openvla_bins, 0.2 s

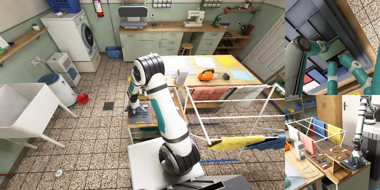R -75 138 976, 0 63 78, -4 -78 63, 27, tips 0 -22 146, 104 -34 136, 12 17 146, -12 17 146, -107 -35 135. Base. Camera 885, 0 -63 -78

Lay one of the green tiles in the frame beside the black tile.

141 124 116 128 138 139 58 128 128 128 132 127 125 128 128 128 128 128 128 128 128 128 128 128 128
